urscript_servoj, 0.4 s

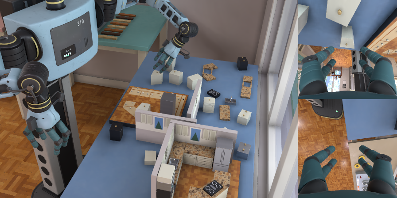R joints 86 96 -75 133 98 -98 28, 327 -350 227, 0 0 -100, 99 16 0, 56, tips 19 -36 131, 19 36 131, -19 36 131, -19 -36 131. L joints 73 94 -94 112 -72 95 -47, 246 389 101, -51 -27 -82, 48 -88 0, 60, tips 19 38 131, 19 -38 131, -19 -39 131, -19 38 131. Torso joints 704. Base. Camera 950 -786 894, -44 68 -59, 84 54 0
servoj([1.5097, 1.6722, -1.3048, 2.3167, 1.7170, -1.7144, 0.4917]) # right
rq_move(128) # right
set_thumb([0.019, -0.036, 0.131]) # right
set_index([0.019, 0.036, 0.131]) # right
set_middle([-0.019, 0.036, 0.131]) # right
set_ring([-0.019, -0.036, 0.131]) # right
servoj([1.2826, 1.6483, -1.6478, 1.9464, -1.2578, 1.6631, -0.8122]) # left
rq_move(118) # left
set_thumb([0.019, 0.038, 0.131]) # left
set_index([0.019, -0.038, 0.131]) # left
set_middle([-0.019, -0.039, 0.131]) # left
set_ring([-0.019, 0.038, 0.131]) # left
set_torso([0.704])
set_base([0.000, 0.000, 0.0000])

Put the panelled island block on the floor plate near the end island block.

servoj([1.5094, 1.6708, -1.3049, 2.3154, 1.7166, -1.7145, 0.4918]) # right
rq_move(127) # right
set_ring([-0.019, -0.037, 0.131]) # right
servoj([1.2195, 1.5753, -1.6956, 1.8765, -1.2896, 1.5639, -0.8486]) # left
rq_move(142) # left
set_thumb([0.019, 0.031, 0.131]) # left
set_index([0.019, -0.029, 0.131]) # left
set_middle([-0.019, -0.030, 0.131]) # left
set_ring([-0.019, 0.030, 0.130]) # left
